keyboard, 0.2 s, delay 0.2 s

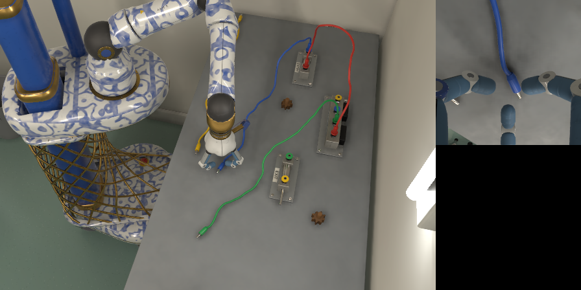R 6 1150 753, -1 100 0, 12 0 -99, 34, tips 0 -25 133, 22 13 133, -22 12 133. Base. Camera 1174, 0 82 58, 100 0 0

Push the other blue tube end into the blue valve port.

> f7
